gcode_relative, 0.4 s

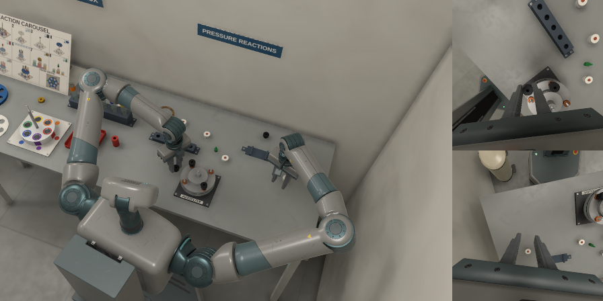R 538 -324 201, 1 0 -100, 19 98 1, 36. L 436 86 130, 0 1 -100, 93 -38 -1, 27. Base. Camera -333 -439 1623, 52 21 -83, 46 -89 6

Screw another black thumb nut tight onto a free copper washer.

T1 G91 G1 X0.0 Y-0.4 Z-0.1
T2 G91 G1 X-8.5 Y-25.2 Z2.9 A0.0 B-0.1 C3.7 S10.0
